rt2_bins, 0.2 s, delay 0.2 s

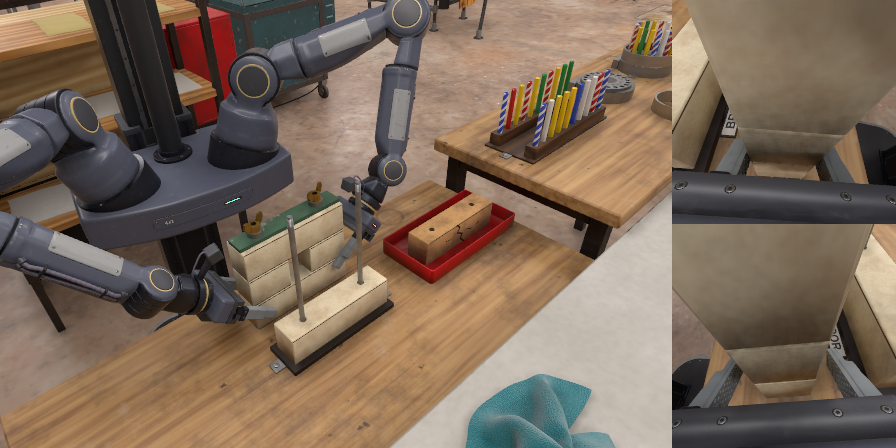R 375 8 54, -13 78 -61, 99 16 0, 90. L 346 192 55, 12 -78 -62, -99 -16 0, 57. Base. Camera 1056 -184 734, -70 39 -60, 52 85 -5

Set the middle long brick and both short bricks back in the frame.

0 128 128 128 128 128 128 139 128 128 128 128 128 128 146 128 128 128
